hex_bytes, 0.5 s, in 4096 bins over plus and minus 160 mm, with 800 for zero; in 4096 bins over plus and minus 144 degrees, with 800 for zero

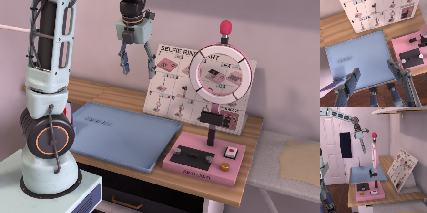R -48 465 1174, 11 97 21, 92 -2 -38, 81. Base. Camera 754, 2 45 89, 100 -5 0

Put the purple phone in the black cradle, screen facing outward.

63D2DAA1A80B7F37EE690800800800
